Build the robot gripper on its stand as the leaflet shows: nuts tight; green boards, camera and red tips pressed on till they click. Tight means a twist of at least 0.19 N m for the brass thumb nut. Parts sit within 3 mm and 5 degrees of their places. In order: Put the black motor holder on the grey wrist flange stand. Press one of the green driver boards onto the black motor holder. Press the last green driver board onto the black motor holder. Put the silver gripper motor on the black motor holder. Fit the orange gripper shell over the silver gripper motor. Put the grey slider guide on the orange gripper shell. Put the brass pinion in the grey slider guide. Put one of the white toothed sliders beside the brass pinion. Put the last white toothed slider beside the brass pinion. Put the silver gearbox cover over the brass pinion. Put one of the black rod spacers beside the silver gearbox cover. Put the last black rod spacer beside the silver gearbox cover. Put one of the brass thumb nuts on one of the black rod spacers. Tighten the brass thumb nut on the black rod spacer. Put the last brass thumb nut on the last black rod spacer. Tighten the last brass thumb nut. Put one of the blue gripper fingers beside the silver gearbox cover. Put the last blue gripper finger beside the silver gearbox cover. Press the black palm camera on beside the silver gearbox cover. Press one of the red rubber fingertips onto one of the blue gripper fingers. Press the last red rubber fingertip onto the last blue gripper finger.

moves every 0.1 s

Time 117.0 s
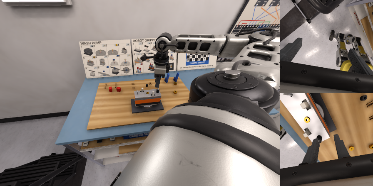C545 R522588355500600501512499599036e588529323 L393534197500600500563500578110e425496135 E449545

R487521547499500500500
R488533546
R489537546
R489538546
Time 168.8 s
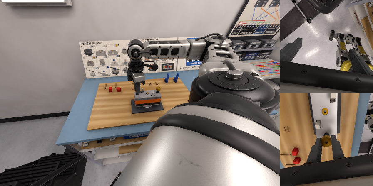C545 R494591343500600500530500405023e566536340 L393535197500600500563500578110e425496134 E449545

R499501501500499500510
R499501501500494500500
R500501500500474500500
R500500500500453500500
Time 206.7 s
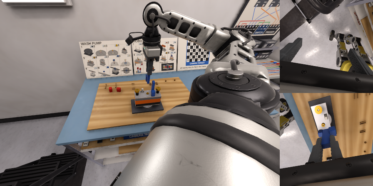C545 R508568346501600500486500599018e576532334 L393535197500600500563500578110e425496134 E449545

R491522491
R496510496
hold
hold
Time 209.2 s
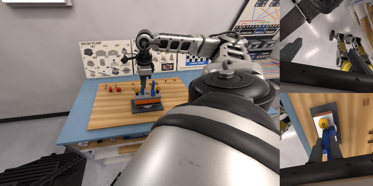C545 R502583344500600500485500599020e574533335 L393535197500600500563500578110e425496134 E449545

hold
hold
hold
R500492500
R500480500
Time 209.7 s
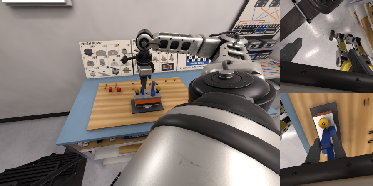C545 R502582344500600500485500599028e574533335 L393535197500600500563500578110e425496134 E449545

R511475501500500500540
R532479502500500500540
R549489503500500500528e540490466
R555501504
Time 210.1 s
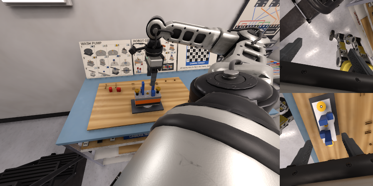C545 R515574345500600500486500599070e584530327 L393535197500600500563500578110e425496134 E449545

R554514504
R552526502
R550531501
R550533501e519493460
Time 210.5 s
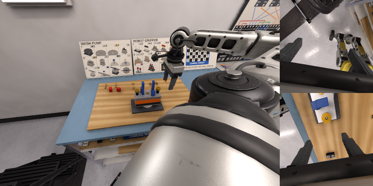C545 R538584346500600500485500599070e598525307 L393535197500600500563500578110e425496134 E449545

R550533501e515495463
R549533502e510497470
R550532502e507499475
R549532502e505500480
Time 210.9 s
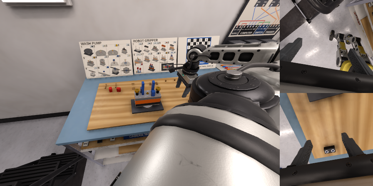C545 R560598347500600500485500599070e603523293 L393535197500600500563500578110e425496134 E449545

R549532504e504503485
R550530507e503507491
R543526506
R531521499
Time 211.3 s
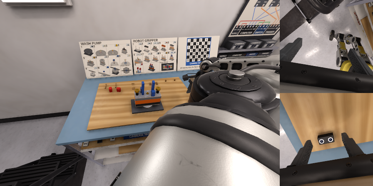C545 R580612349500600500486500599070e604526288 L393535197500600500563500578110e425496134 E449545

R517513496
R507505498
hold
hold
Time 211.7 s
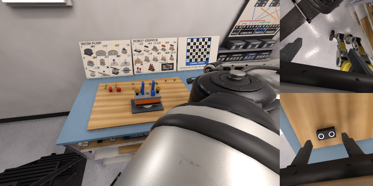C545 R585615348500600500486500599070e605526287 L393535197500600500563500578110e425496134 E449545

hold
R498508500
R497516500
R498518500
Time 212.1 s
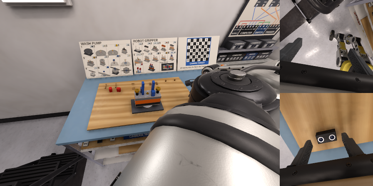C545 R584620348500600500486500599070e604527289 L393535197500600500563500578110e425496134 E449545

R499516500
R500511500
R500507500e500505501
hold
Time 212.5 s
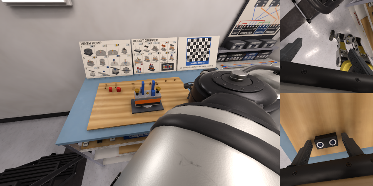C545 R584624348500600500486500599070e604529291 L393534197500600500563500578110e425496134 E449545

hold
R500500500
R500500500500500500460
R500500500500500500460
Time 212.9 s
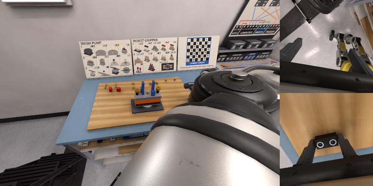C545 R584624348500600500486500599049e604529291 L393534197500600500563500578110e425496134 E449545

R500500500500500500460
R500500500500500500490
R500500500500500500490
R500500500500500500490
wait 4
R500492500
R498482501
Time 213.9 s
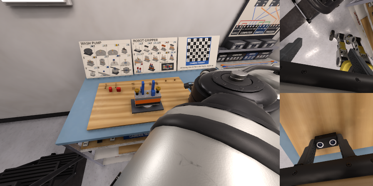C545 R584622348500600500486500599050e604528290 L393534197500600500563500578110e425496134 E449545

R486470502
R472462503e500490497
R461463499e499493501
R455467495e499494504
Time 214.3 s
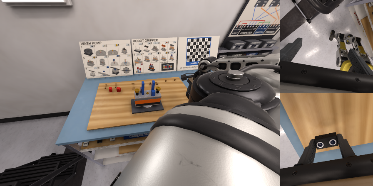C545 R574608348500600500486500599050e604525289 L393535197500600500563500578110e425496134 E449545

R453468495e497496511
R453467497e496498516
R454467498e494501521
R454467498e492502525
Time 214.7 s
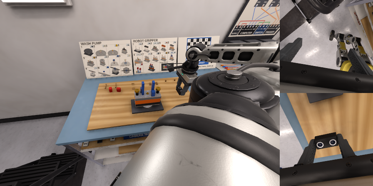C545 R553593346500600500486500599050e602524296 L393535197500600500563500578110e425496134 E449545

R453467499e489504531
R453467499e485506536
R453467499e482508539
R453469499e477510542
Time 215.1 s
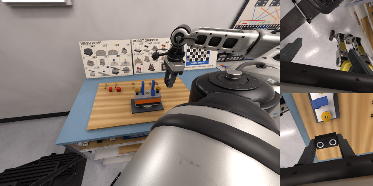C545 R533579346500600500486500599050e596526311 L393535197500600500563500578110e425496134 E449545

R450477499
R449489498
R459512498
R473531498
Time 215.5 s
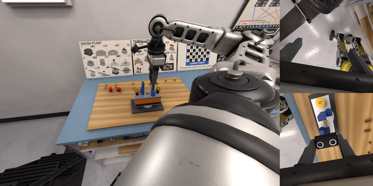C545 R513575345501600500486500599050e582530329 L393535197500600500563500578110e425496134 E449545

R487534499
R496533501500500501500
R500517501
hold
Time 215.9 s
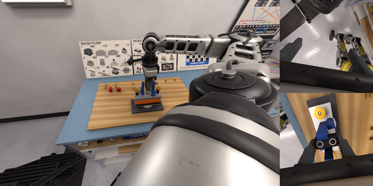C545 R509586345500600500486500599049e579531331 L393535197500600500563500578110e425496134 E449545

hold
R501500500
hold
R500501500500500504500
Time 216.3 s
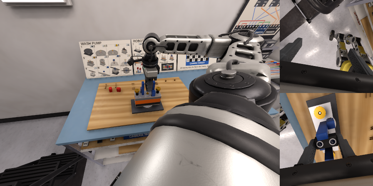C545 R509586345500600500486500599050e580531331 L393535197500600500563500578110e425496134 E449545

R500502500499500509500
R500502499498500511500
R500503500499500510500
R500515500499500506500
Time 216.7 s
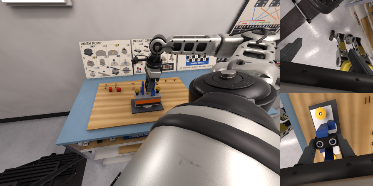C545 R509588345486599498486500599050e585529325 L393535197500600500563500578110e425496134 E449545

R500525500
R500520500
R500510500
R500506500
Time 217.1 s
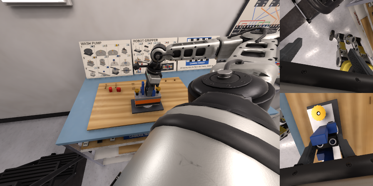C545 R509596344484599498486500599050e585528325 L393535197500600500563500578110e425496134 E449545

R500506500
R500505500
hold
hold
R500506500
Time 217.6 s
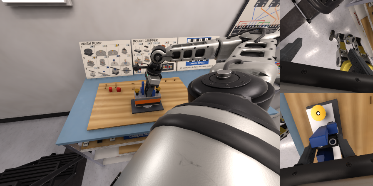C545 R509597345484599498486500599050e585528325 L393535197500600500563500578110e425496134 E449545

R500508500
R500509500
R500510500
R500510500
hold
R500507500
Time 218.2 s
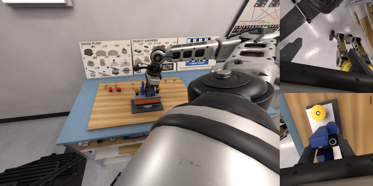C545 R509597345484599498486500599050e585528326 L393535197500600500563500578110e425496135 E449545

R500503500
R500500500
R500498500
R500497500
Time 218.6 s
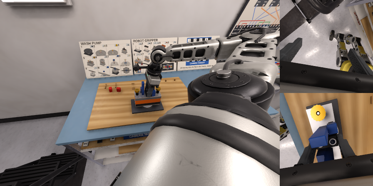C545 R509597344484599498486500599050e585528325 L393535197500600500563500578110e425496134 E449545

hold
hold
R500497500500500499510
hold
hold
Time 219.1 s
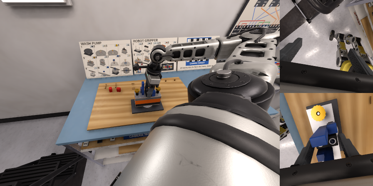C545 R509596344485599498486500599060e585528325 L393535197500600500563500578110e425496134 E449545

hold
R500495500
R500484500
R499470501500501500500
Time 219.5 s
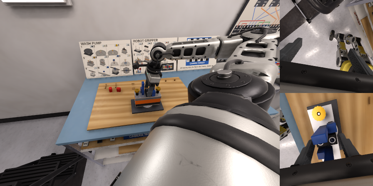C545 R509593344485599498486500599060e586528325 L393535197500600500563500578110e425496134 E449545

R496456502500504500500
R489454508500512499487
R478465516500522498500
R469485522499530497500
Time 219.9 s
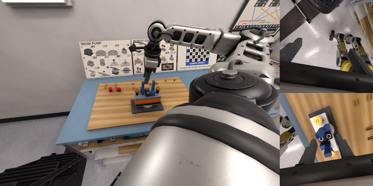C545 R504575348486599501504500600047e581530330 L393535197500600500563500578110e425496134 E449545

R465506525499535497500
R464522525499537497500
R464532524499537497500e459515522
R465536524499536497500e458514518
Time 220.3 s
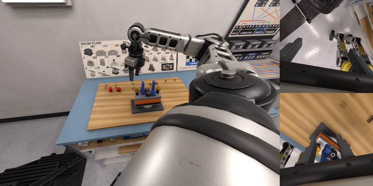C545 R488582359492600504556501583047e562537341 L393535197500600500563500578110e425496134 E449545

R465537524499536498500e456514515
R465538524498536498500
R465537524498536498500
R465537523498536499500
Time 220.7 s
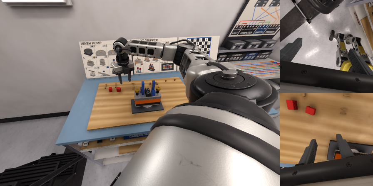C545 R473598369499600503591500542047e543544347 L393535197500600500563500578110e425496134 E449545

R465537523498535500500
R469533520498531500500
R477525515499523500500
R487515510500514500500
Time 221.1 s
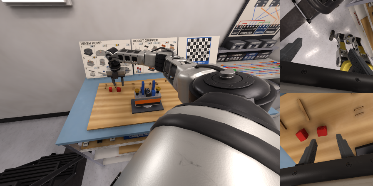C545 R460611377500600499600500498047e524550346 L393535197500600500563500578110e425496134 E449545

R495507505501506500500
hold
hold
hold
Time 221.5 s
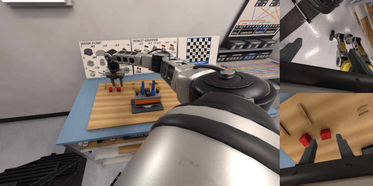C545 R458613378500600500600500492047e522551345 L393535197500600500563500578110e425496134 E449545

R499508500500499500500
R499516500
R499520500500499501500
R500518501
